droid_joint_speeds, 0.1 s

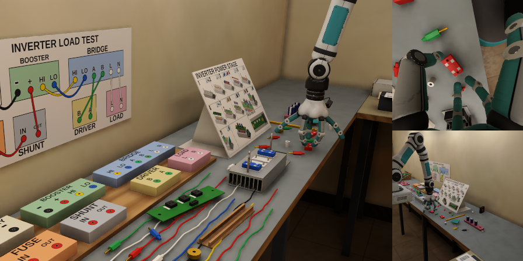R joints -16 36 131 1 12 -90, 410 105 36, 0 0 -100, -28 96 0, 53, tips 0 -55 147, 111 -36 130, 14 20 147, -14 20 147, -112 -36 129. Torso joints 745. Base. Camera 99 1610 523, 43 -85 -30, -89 -46 5

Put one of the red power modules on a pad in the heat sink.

[0.02, 0.15, -0.07, 0.01, -0.09, -0.03, 0.66, 0.000, 0.000, 0.000, 0.000, 0.000, 0.000, 0.000, 0.000, 0.000, 0.000, 0.000, 0.000, 0.000, 0.000, 0.000, 0.000, 0.000, 0.000, 0.00]
